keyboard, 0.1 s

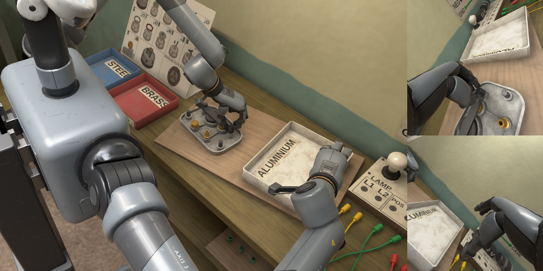R 308 774 633, 31 85 42, 37 -52 77, 96, tips 17 -13 122, 29 106 123, 6 107 125, -18 107 121. L 101 898 919, 0 100 1, -100 0 -2, 15, tips 17 -31 124, 25 -63 125, 6 -63 125, -13 -41 67. Camera 969, 1 72 70, 100 -2 0

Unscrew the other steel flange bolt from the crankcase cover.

L> x6 thumb 0 4 -1 middle 0 1 0
